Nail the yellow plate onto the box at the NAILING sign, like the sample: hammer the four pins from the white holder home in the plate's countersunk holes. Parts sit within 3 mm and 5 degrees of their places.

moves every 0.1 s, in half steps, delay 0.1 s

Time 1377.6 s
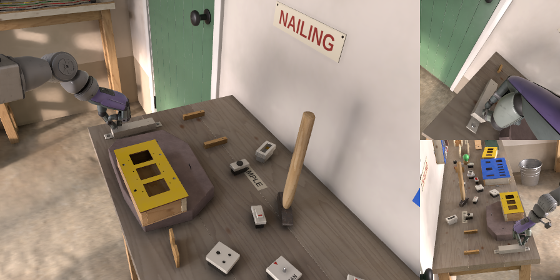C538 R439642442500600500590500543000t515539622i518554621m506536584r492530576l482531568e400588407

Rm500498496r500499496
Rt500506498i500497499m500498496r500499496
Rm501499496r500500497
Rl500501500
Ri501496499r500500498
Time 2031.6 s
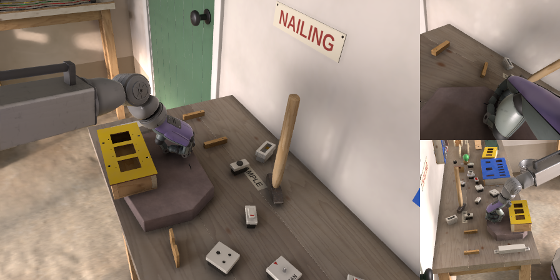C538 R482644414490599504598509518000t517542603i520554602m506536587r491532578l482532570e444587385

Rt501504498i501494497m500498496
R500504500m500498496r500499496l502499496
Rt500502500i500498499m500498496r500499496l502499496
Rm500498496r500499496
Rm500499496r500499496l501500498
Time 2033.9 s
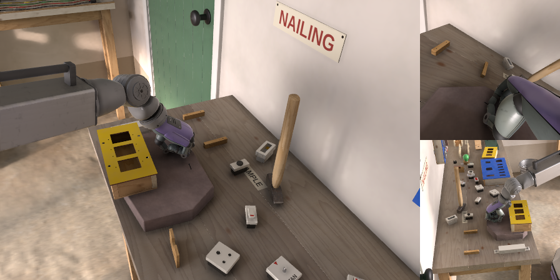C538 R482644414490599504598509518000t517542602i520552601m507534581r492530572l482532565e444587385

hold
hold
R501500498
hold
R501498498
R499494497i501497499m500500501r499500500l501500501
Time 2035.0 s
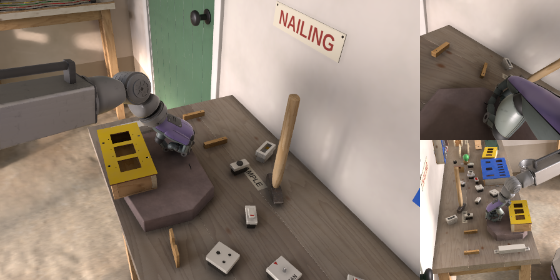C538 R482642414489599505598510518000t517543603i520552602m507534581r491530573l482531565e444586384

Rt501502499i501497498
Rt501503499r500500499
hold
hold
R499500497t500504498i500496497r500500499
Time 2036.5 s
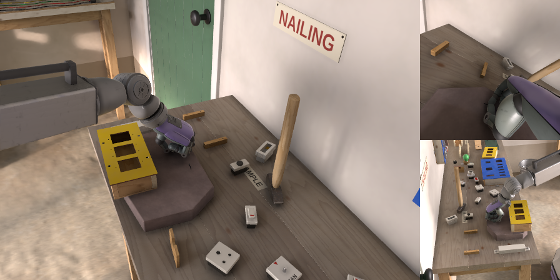C538 R482643414489599504598510517000t517543602i520552602m507534581r492530573l482531565e444587385

Rt501494502i499506502m500501504r500501503l500500504
Rt500493503i499508502m499502505r500501503l500500504
Ri499506502r499501503
Rt500497500i499504501l500501502
Ri499503501
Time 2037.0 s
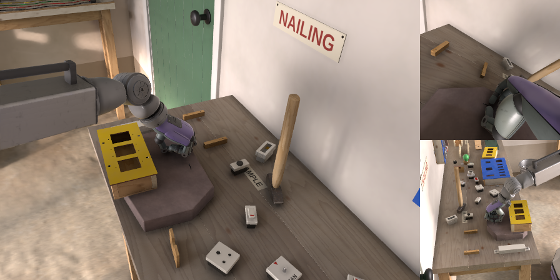C538 R482643414489599504598510517000t518537605i519558603m506536586r491531578l482531569e444586385

Rt500499499i499503501l500501501
hold
hold
Ri499503502
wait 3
Ri499503502
hold
Ri499504502
hold
hold
R499496497
R498492499i499504502
R495486497i499503502
R492482495i500500501
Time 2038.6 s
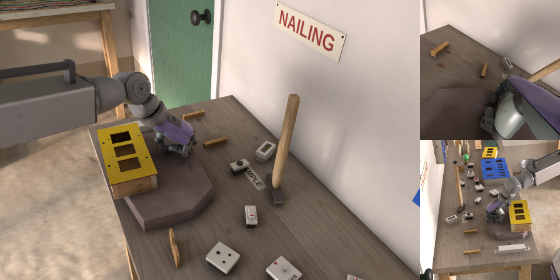C538 R482642414489599504598510517000t518535604i518563605m506536587r491532579l482532570e444586385

R493482493i501498499
R494486494i501497498
R496492495
hold
hold
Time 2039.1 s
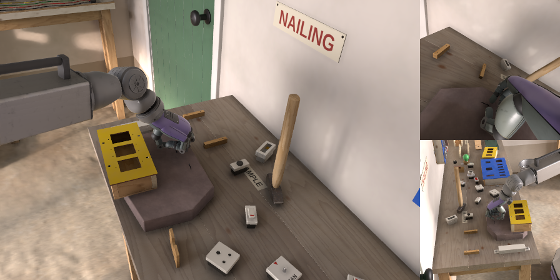C538 R481640413489599504598510517000t518535604i519561604m506536587r491532579l482532570e442583384

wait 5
R499496497
hold
hold
hold
R503504499500494500500
R507508500499486502500
R511512502499482502500
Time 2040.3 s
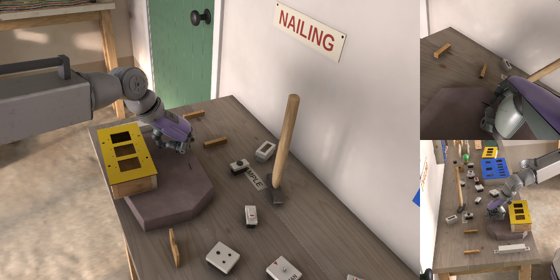C538 R481640413489599504598510520000t518535604i519560604m506536587r491532579l482532570e443583384

R511510502499484502500
R506506502499490502500
hold
R499498497
hold
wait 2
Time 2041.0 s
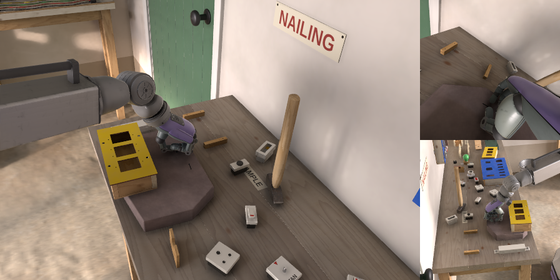C538 R482642414487599501595512528000t518535604i519560604m506536587r491532579l482532570e446585383

R499500497
R499504497
R499506497
R499504497
R499502497
R499502497i499500501
hold
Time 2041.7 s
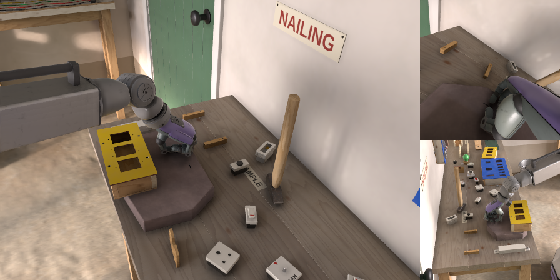C538 R483643414487599502595512528000t518535604i519559603m506536587r491532579l482532570e446586383

Ri499501502
hold
hold
Ri499502502
hold
Ri499502503
hold
hold
Ri499503503
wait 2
Rt500502500i500500501
Rt500503499i500497499m500500499r500500498l501500500
Rt500506497i501494497m501498496r501499496l501500497
Rt501508496i502492496l502499496
R498502499i501494497m500498496r500499496
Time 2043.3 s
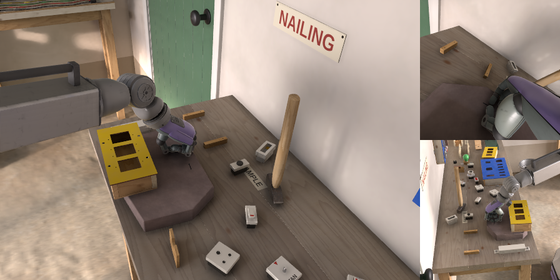C538 R483644413487599502595512528000t518539602i520555602m506535584r491531577l482532568e446586383

R498502499t500497502i499504502m500501503r500500502l500501502
R499502497l500501502
R499504497m500501503l500501502
R499506497t499498502i499505503m500501502l500500502
Ri499505504
Rt499497503i498506504l500500502
Ri498507505
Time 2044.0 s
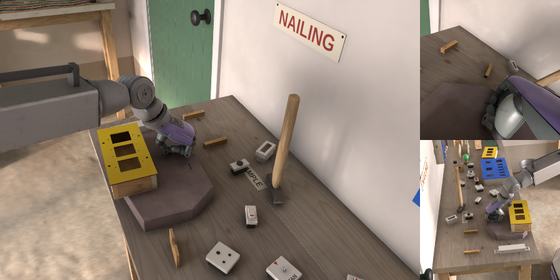C538 R482644414488599502595511528000t518540602i520555601m507536587r492531578l482532570e446587383

Rt499496504
Ri498508506
hold
Rt499495504i498509506
Ri498510506
Rt500495504
Ri498511506
Rt500498502i499503503
R501506498t500503501i500498501
Ri500497500
Rt500504500
hold
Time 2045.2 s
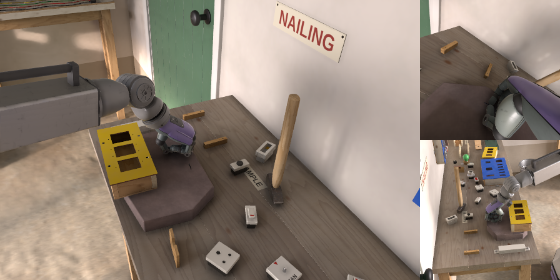C538 R482644414488599502595511528000t517540603i520554602m507536587r492531578l482532570e446586384

R502504497
hold
hold
R501506498t500502501
hold
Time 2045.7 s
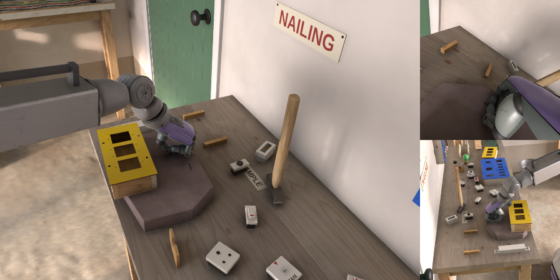C538 R482644414488599502595512528000t517542603i520553602m507536587r492531578l482532570e446587383

R501504498
hold
Rt501498501
Rt501501499i501497498m500499498r500500498l500500499
Rt501504498i501495497m500498496r500499496l501499497
R499504497t501505498i501495497m500498496l502499496
R499504497m500498496r500499496l502499496
Ri501496498m500498496r500499496l502500496
R501504498m500498496r500499496l501499496
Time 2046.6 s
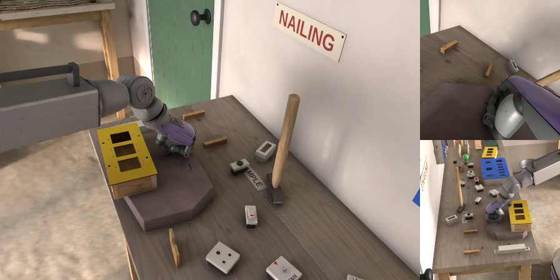C538 R482644414487599502595512528000t517542602i520552601m507534583r492530575l483531566e446587383

Rm500499496r500499496l501499496
Rm500499496r500499496l500499496
Ri500496497m500499496r500499496
Rm500499496r500499496
Rm500500496r500499496l500501499
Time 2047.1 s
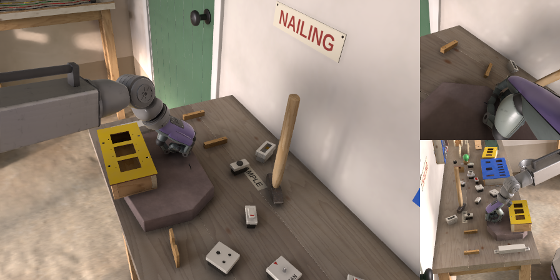C538 R482644413487599502595512528000t518542602i521551602m507532576r492529569l484530560e446587383

R499506497
hold
Rm500500497r500500497l500501499
R501504498
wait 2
R501500498
R501500498499498502500m500501499r500501498
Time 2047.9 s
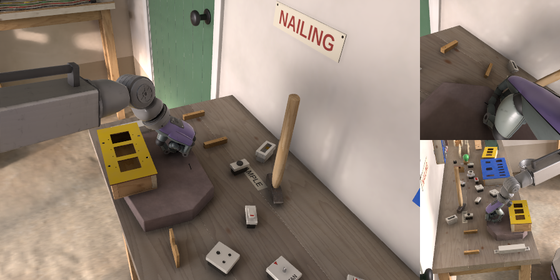C538 R482644414487599502595512528000t517542602i520552601m507532570r492528565l483531557e446587383

R501496498
R499492497
R499490497
R499490497t501504498
R499492497
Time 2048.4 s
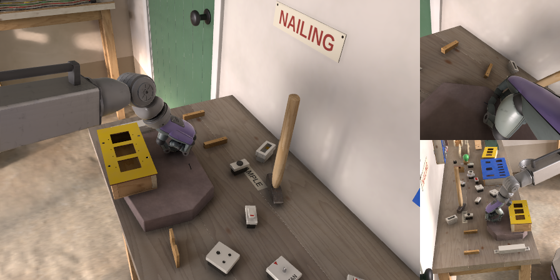C538 R482643414487599501595512529000t517542602i520552602m507533570r492529564l483531557e446586383

hold
hold
hold
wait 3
Rt502508495i502492494m500500502l501500502
Rt503514491i503487490r499501500
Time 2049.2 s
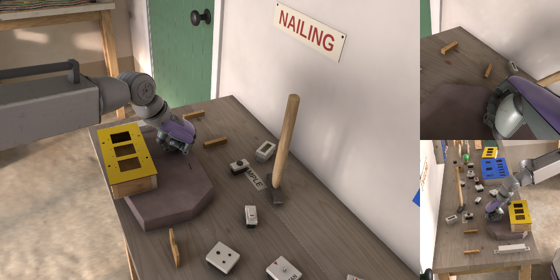C538 R482642414487599501595512529000t517543602i520552602m507533570r492529564l483531557e446585383

Rt502514490i503487489m500500501r499501499l501500501
Rt502515490i503486489
Rt503515490m500500499
Rr500500498
hold
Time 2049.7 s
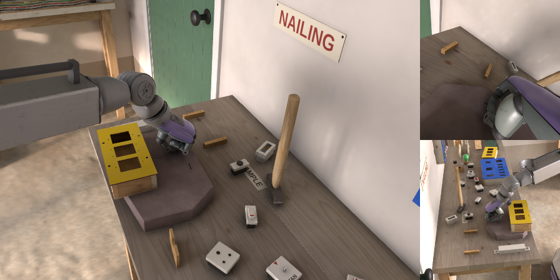C538 R482642414487599501595512529000t517543603i520552602m507532571r492529564l483531557e446585383

hold
hold
Rt503515489
Ri503486488
hold
hold
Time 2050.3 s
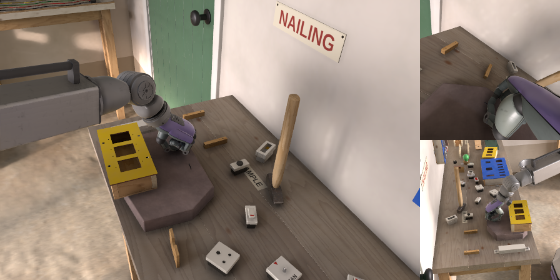C538 R482642414487599501595512529000t517543603i520552602m507532570r492529564l483531557e446585383

R501484498
R501468498
R499446497
R498432499498498499500
R496428502491494492500
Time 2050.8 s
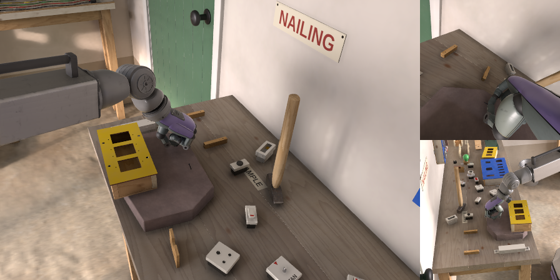C538 R482637414487599501595512529000t517543603i520552602m507532570r492529564l483531557e446581383

R493432507483488486500
R488448511476484482500
R488462511473482480500
R488472511473482480500
R488474511471480479500
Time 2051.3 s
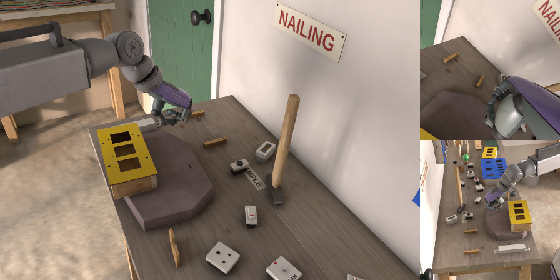C538 R481623415499599485593507537000t517543603i520552602m507532570r492529564l483531557e441569390

R487474513471480479500
R485474512471480479500
R486474510471482479500
R488474511473482480500
R488476511472482477500
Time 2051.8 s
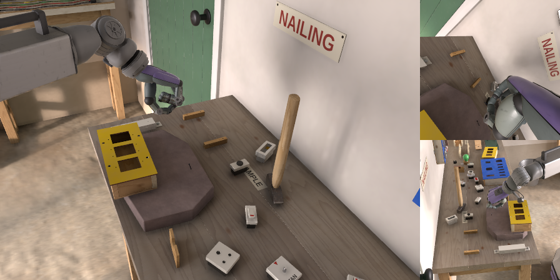C538 R479616418521591463586501551000t517543603i520552602m507532570r492529564l483531557e432568398

R486478510472480477500
R487484508472482477500
R489492509472482477500
R490506508472484477500
R491516506472484474500
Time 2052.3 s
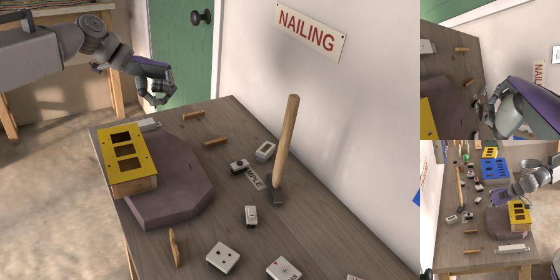C538 R477612420544574448577500564000t517543603i520552602m507532570r492529564l483531557e422571405

R492520504472486474500
R491522506473486475500
R491524506474486474500
R492526504474484474500
R494524506474484474500
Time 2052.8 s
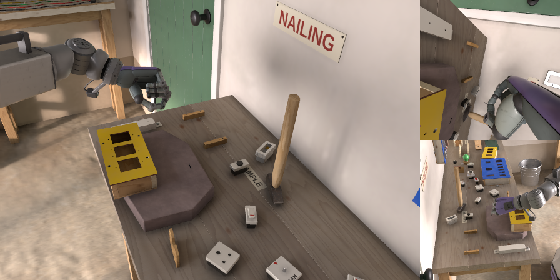C538 R476616422564548440568500573000t517543603i520552602m507532570r492529564l483531557e414584408

R495522504473486475500
R496520502478488479500
R494514501482492483500
R497508501
R498502499497498498500
